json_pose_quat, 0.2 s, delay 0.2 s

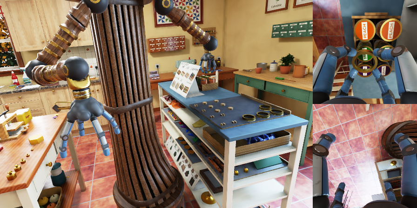R 376 -506 155, 0 0 -100, 0 100 0, 195, tips 0 -110 179, 109 0 179, 0 109 179, -109 0 179. L -12 906 165, 0 0 -100, 27 -96 0, 67, tips 0 43 179, 44 0 179, 0 -44 179, -43 0 178. Base. Camera 1030 -733 505, -71 62 -33, 68 73 -9
{"right": {"position": [0.376, -0.506, 0.155], "rotation": [0.001, 0.000, -1.000, 0.000], "gripper": 0.195, "thumb": [0.000, -0.110, 0.179], "index": [0.109, 0.000, 0.179], "middle": [0.000, 0.109, 0.179], "ring": [-0.109, 0.000, 0.179]}, "left": {"position": [-0.012, 0.906, 0.165], "rotation": [0.001, -0.990, -0.138, 0.000], "gripper": 0.067, "thumb": [0.000, 0.043, 0.179], "index": [0.044, 0.000, 0.179], "middle": [0.000, -0.044, 0.179], "ring": [-0.043, 0.000, 0.178]}, "base": [0.000, 0.000, 0.000]}

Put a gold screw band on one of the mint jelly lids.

{"left": {"position": [-0.012, 0.905, 0.132], "gripper": 0.052, "thumb": [0.000, 0.035, 0.176], "index": [0.032, -0.001, 0.175], "middle": [0.002, -0.031, 0.175], "ring": [-0.033, 0.000, 0.175]}}
